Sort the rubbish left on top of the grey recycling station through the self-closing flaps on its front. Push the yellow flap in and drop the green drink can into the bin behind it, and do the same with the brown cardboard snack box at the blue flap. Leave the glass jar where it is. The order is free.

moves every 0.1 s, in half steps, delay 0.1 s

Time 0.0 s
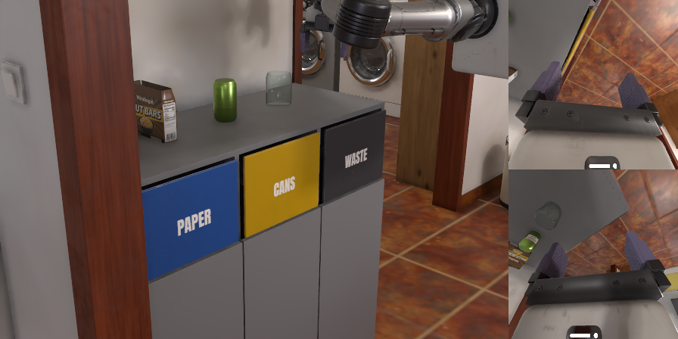C521 R565563784495599491597508525094e643520820 L545582690497600508592506462094e556549606

hold
B500500494
B500500479
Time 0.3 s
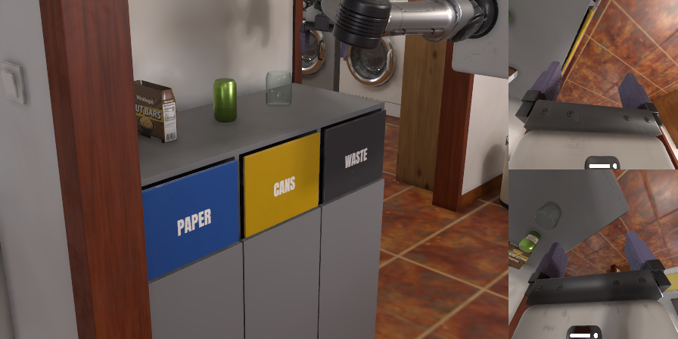C521 R565563784495599491597508525094e643520820 L545582690497600508592506462094e556549606

B500500461
B500500448
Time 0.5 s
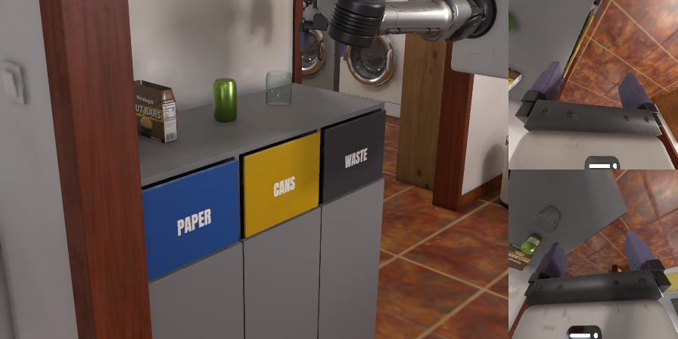C521 R568564788494599491597508521094e645520820 L545582694497600508591506459094e554549608

B500500446
B500500453
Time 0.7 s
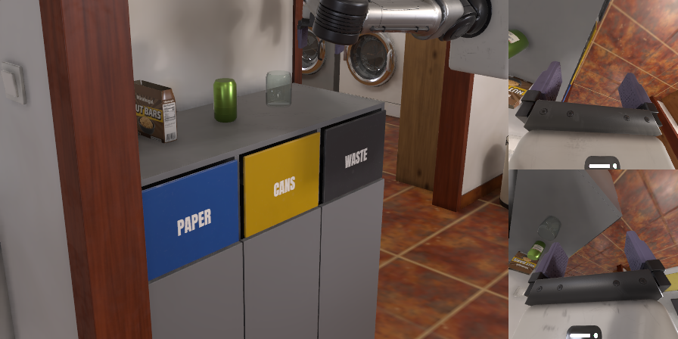C521 R575563796493599491599508513094e654520822 L544582705498600509587506451094e547549617

B500500468
hold
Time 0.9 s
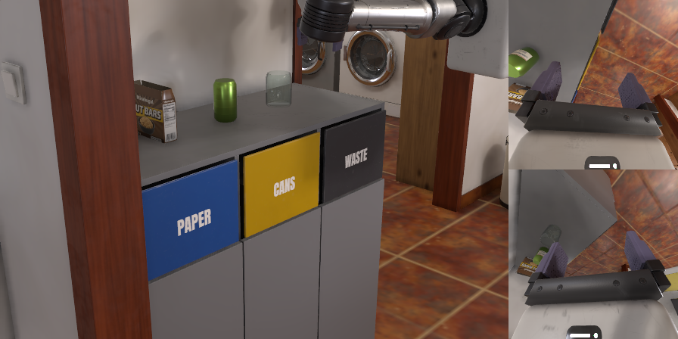C521 R581563802493599492599508506094e662520823 L544582713498600509584506446094e540549627

hold
hold
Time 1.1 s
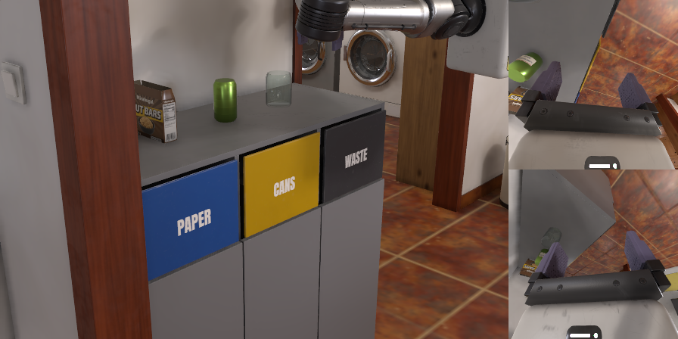C521 R582563803493599492600508505094e666520823 L544582715498600509583506445094e538549630

hold
hold
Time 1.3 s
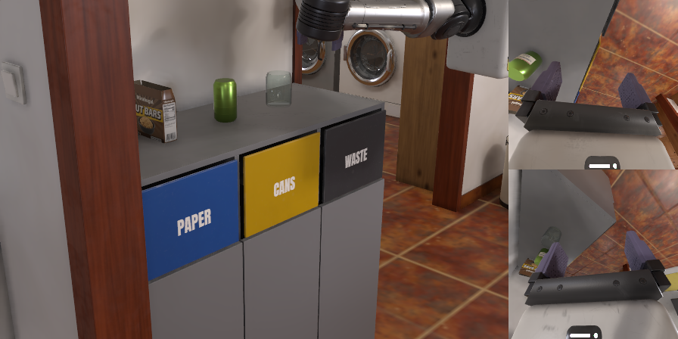C521 R581563803493599492600508506094e665520823 L544582714498600509583506445094e539549630

hold
hold
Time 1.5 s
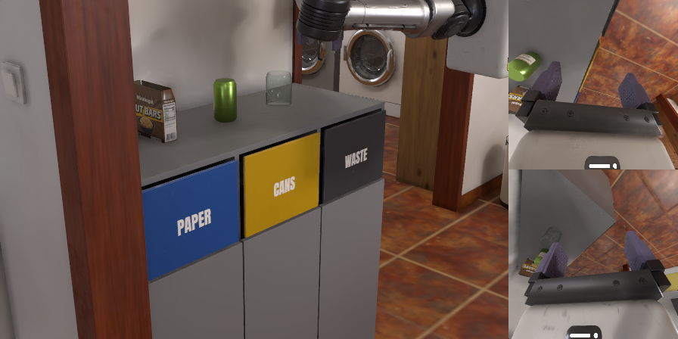C521 R582563803493599492600508505094e665520823 L544582714498600509583506445094e539549630

hold
L490500506502494502500
L473500515506482504500
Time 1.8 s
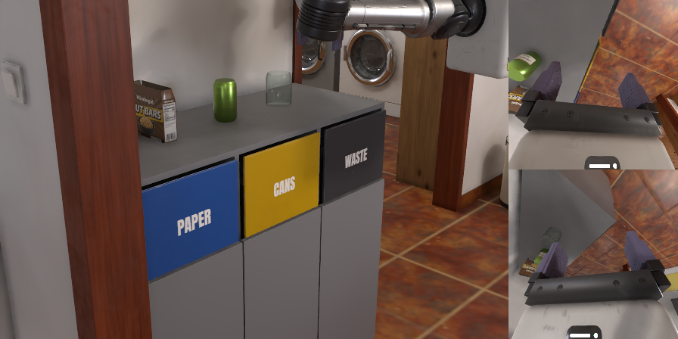C521 R582563803493599492600508505094e665520823 L544582714498600509584507445094e539549630

L451500528510466504500
L428500537514450505500
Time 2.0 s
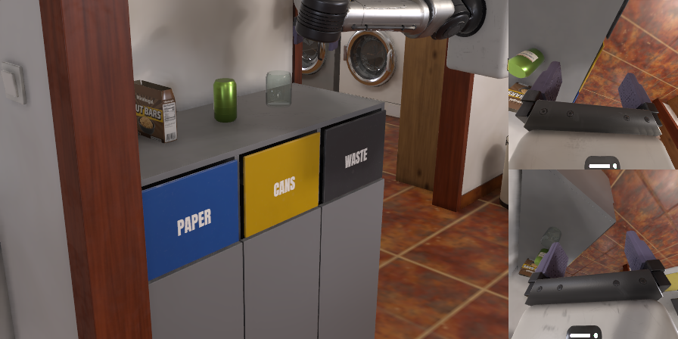C521 R582563803493599492600508505094e665520823 L540582716496599511588509453094e538550630

L408502542520434507500
Re500500500 L392506541524422507500e483544527
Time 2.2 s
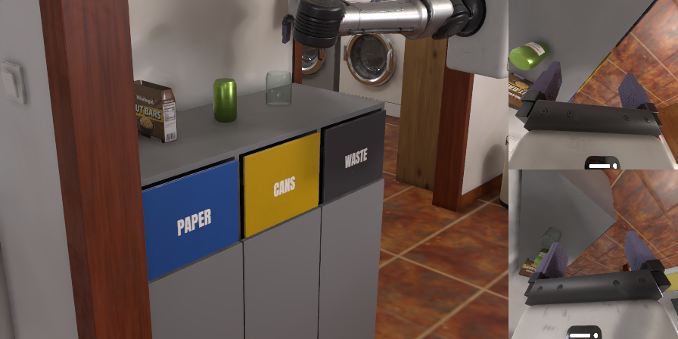C521 R582563803493599492600508505094e665520823 L532582721491598516595513473094e536553633

L379512535526414505500
L373522523526408501500e487558531
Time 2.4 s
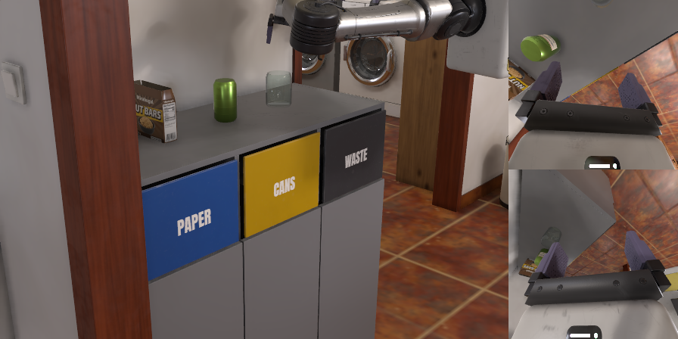C521 R582563803493599492600508505094e665520823 L520583725484596521599516503094e535557636

L372528511526406501500e491560528
L382540495526408499500e497562524
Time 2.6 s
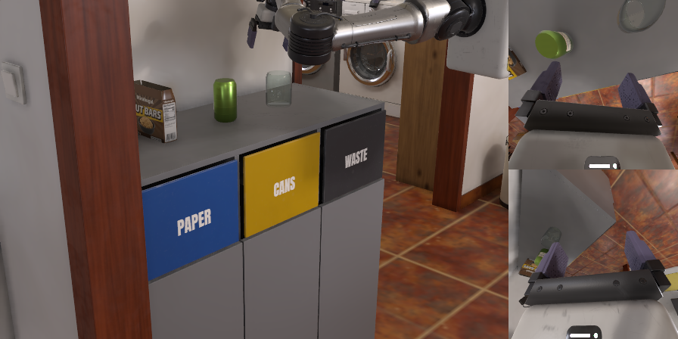C521 R582563803493599492600508505094e665520823 L506585727476594523592514538094e533564639

L393546483522414499500e503556514
L411546476518426499500e505548512
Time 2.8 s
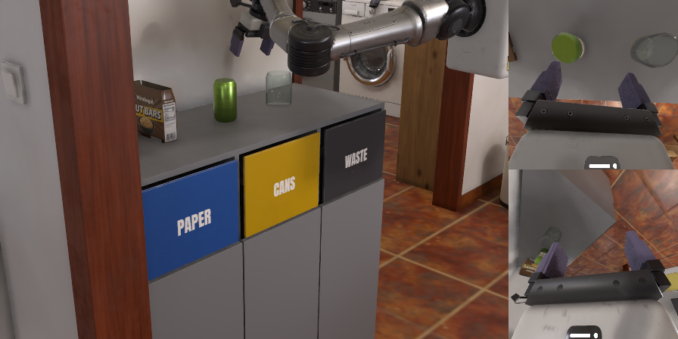C521 R581563803493599492600508505094e665520823 L494590726470593523574508567094e533571641

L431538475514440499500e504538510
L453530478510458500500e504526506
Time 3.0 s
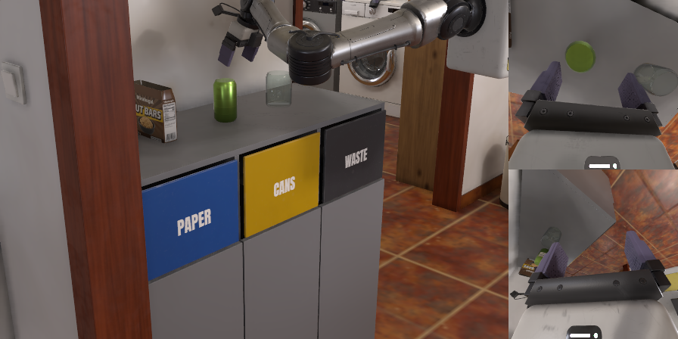C521 R582563803493599492600508505094e665520823 L485595724465592520555503583094e533576643

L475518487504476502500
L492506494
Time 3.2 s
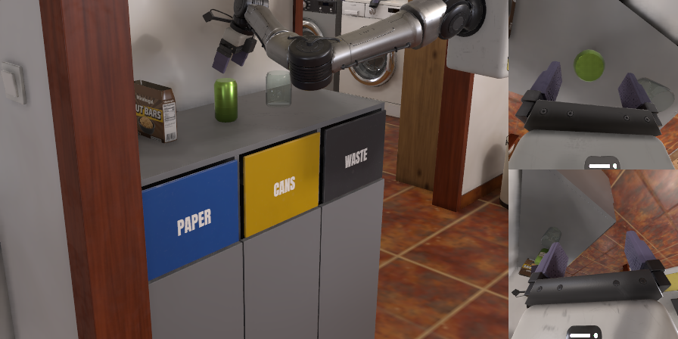C521 R582563803493599492600508505094e665520823 L481598721463591518543500590094e534579643

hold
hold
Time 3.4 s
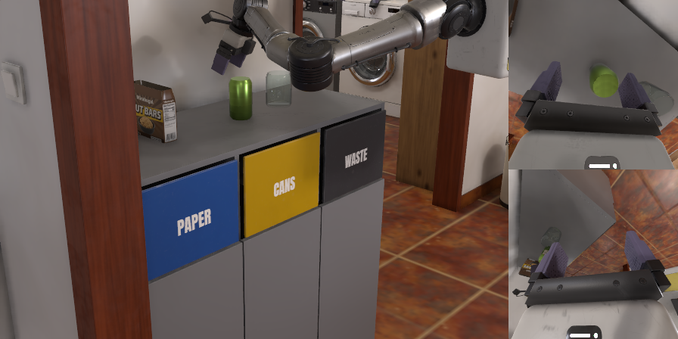C521 R582563803493599492600508505094e665520823 L481598721462591517542500591094e534580644

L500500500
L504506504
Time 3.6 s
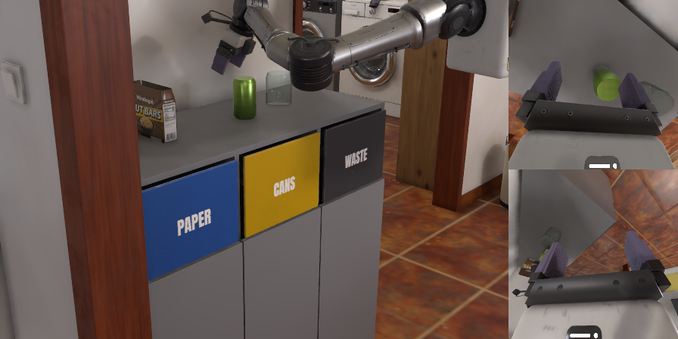C521 R582563803493599492600508505094e665520823 L481598721462591517542500591094e534579643

L517522513500500498500
L523544519500500496481
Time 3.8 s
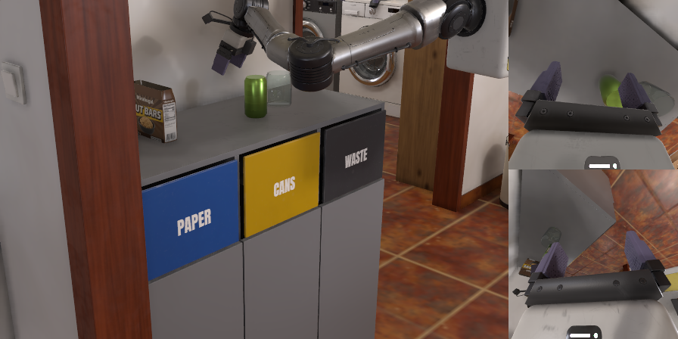C521 R581563803493599492600508505094e665520823 L481599722462591517542500591094e534580643

L513564515
L500570508
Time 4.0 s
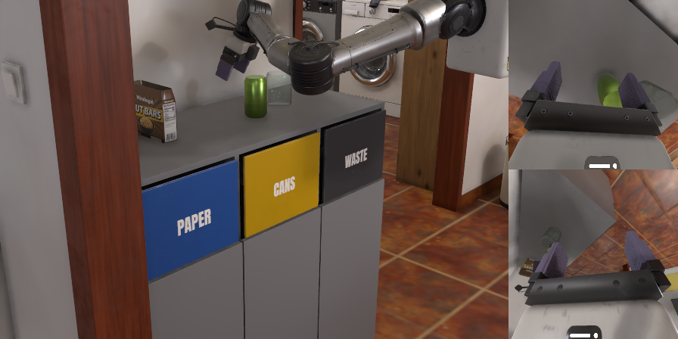C521 R582563803493599492600508505094e665520823 L484604724463591517542500591094e534582644

L494562502
L496548502
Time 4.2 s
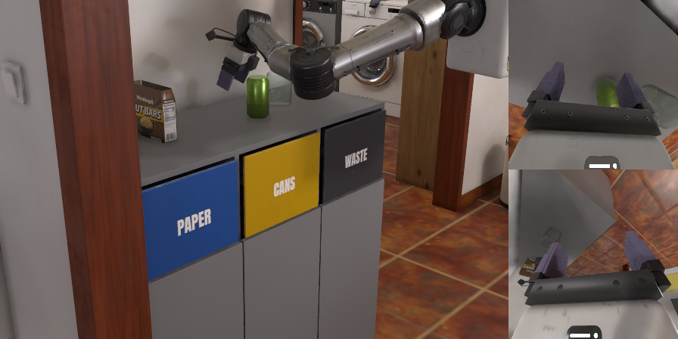C521 R581563803493599492600508505094e665520823 L483612724464592517542500591081e535585644

L498522500
hold
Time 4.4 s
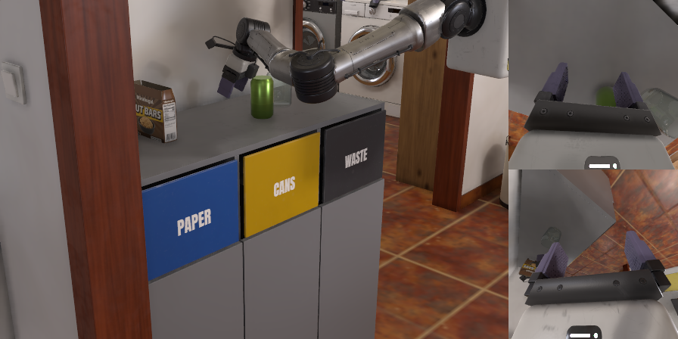C521 R582563803493599492600508505094e665520823 L483616725464592517542500591075e536587645

hold
L500500500
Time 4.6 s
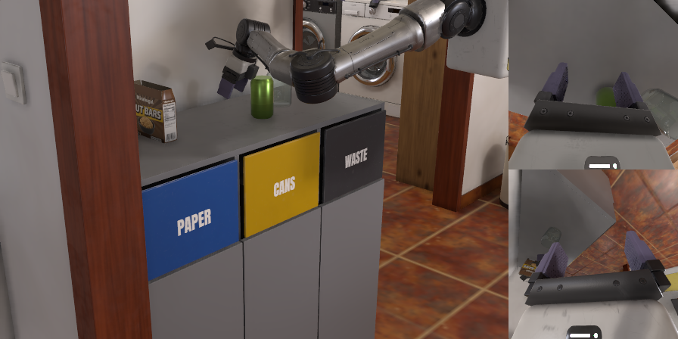C521 R582563803493599492600508505094e665520823 L483616724464592517542500591075e536587644

L500492500500500500519
L500468500
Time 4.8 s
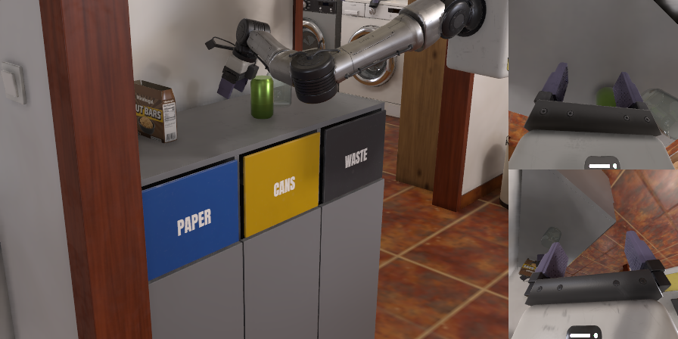C521 R582563803493599492600508505094e665520823 L483616724464592517542500591075e536587644

L500440500
L502420502
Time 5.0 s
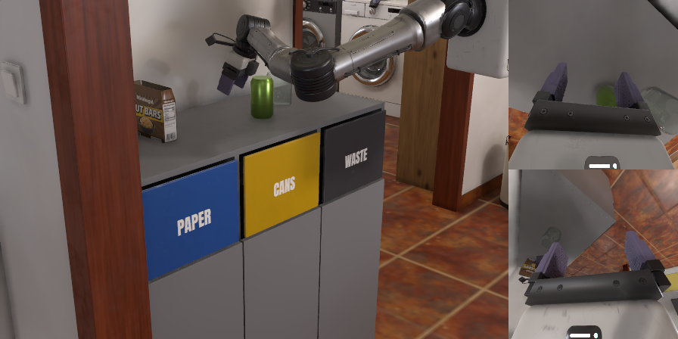C521 R582563803493599492600508505094e665520823 L483612724463592517542500591082e535586645

L516418503
L550438510498500498500e494486502
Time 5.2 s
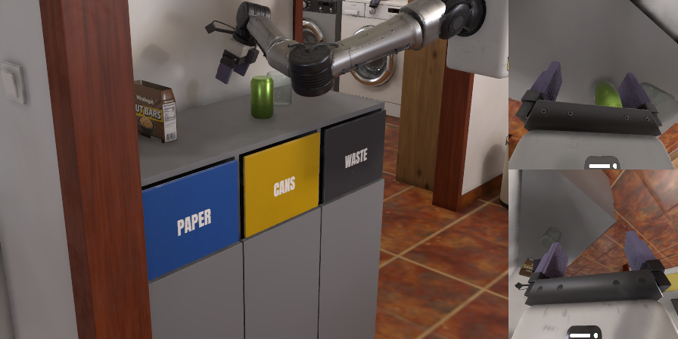C521 R581563803493599492600508505094e665520823 L483603725463591517542500591094e534583645

L579464515e498498502
L591486516498500498500
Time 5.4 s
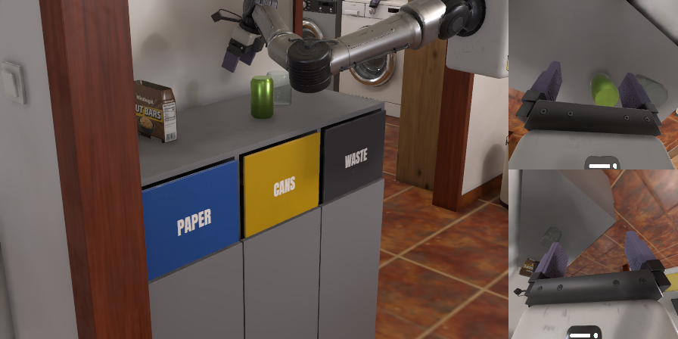C521 R581563803493599492600508505094e665520823 L490597726464592517542500591094e533581646

L587496514498500496500
L573498513
